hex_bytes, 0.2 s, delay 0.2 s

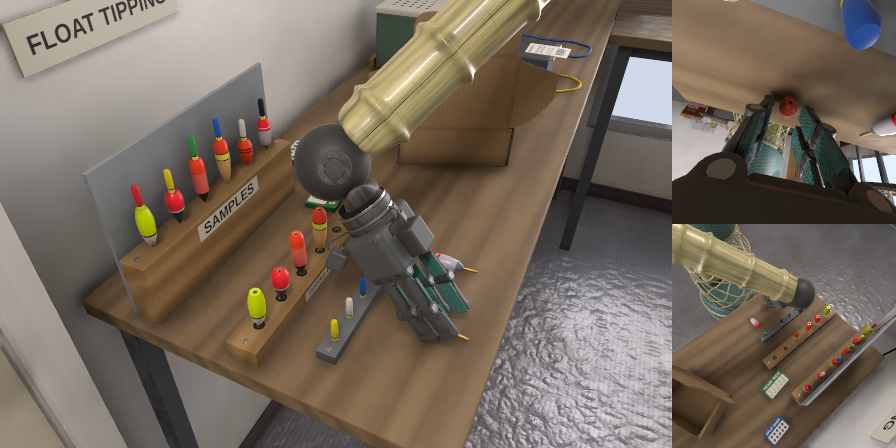R 111 501 450, 55 79 -28, 46 0 89, 34. Camera 1333, -2 62 78, 100 3 0

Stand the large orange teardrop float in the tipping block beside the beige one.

800800800800800800D8F
